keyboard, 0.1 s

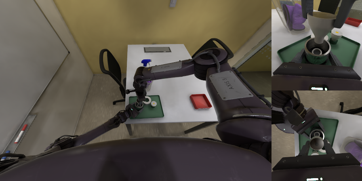R 30 643 342, 0 100 0, -24 0 97, 48. L 30 755 344, 64 42 64, 70 0 -71, 79. Base. Head -5 56. Camera 784, 0 83 56, 100 0 0

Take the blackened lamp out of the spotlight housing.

R> d5 s4 x17 L> x14
